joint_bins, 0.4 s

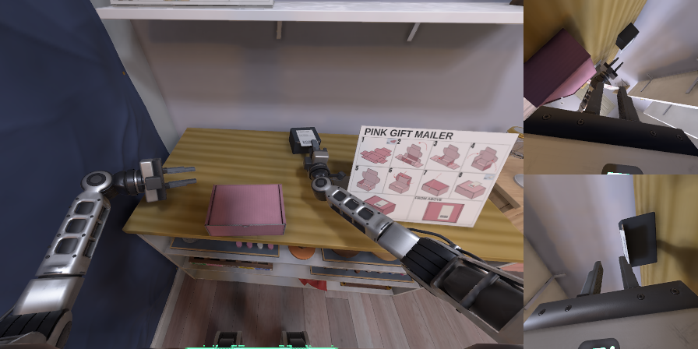R joints 31 22 -50 66 109 36 24, 659 -201 911, 100 -5 0, 0 0 -100, 30. L joints 7 28 6 91 99 -74 46, 469 211 955, 39 -89 -25, 55 1 84, 26. Torso joints 475. Base. Head 0 48. Camera 119 0 1346, 67 0 -74, 0 -100 0

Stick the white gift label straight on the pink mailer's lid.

158 99 107 39 65 125 216 70 128 128 128 128 128 128 128 60 128 128 128 128 128 128
